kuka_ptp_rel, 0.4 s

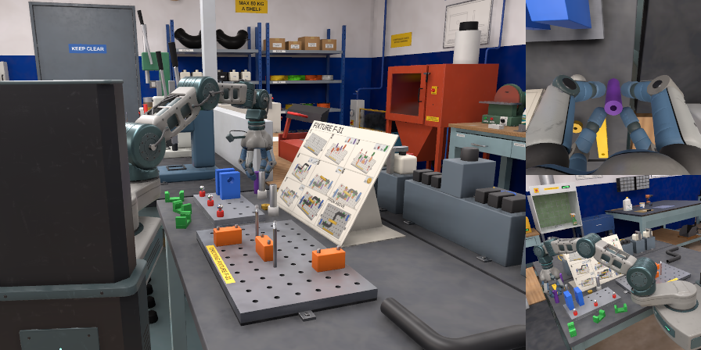R joints 13 24 55 48 1 77 -8, 637 -356 71, 0 0 -100, 87 -50 0, 37, tips 0 -28 157, 28 0 157, 0 28 157, -28 0 157. Torso joints 581. Base. Camera -862 -296 401, 97 -5 -22, -6 -100 -1

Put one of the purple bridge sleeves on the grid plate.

PTP_REL {A1 0.04, A2 -0.04, A3 0.08, A4 -0.06, A5 0.02, A6 -0.02, A7 -0.01}
GRIP(18.9)
SET_thumb({thumb_x 0.0, thumb_y 6.3, thumb_z -0.9})
SET_index({index_x -6.2, index_y 0.0, index_z -0.4})
SET_middle({middle_x 0.0, middle_y -5.9, middle_z -1.0})
SET_ring({ring_x 6.1, ring_y 0.0, ring_z -0.9})
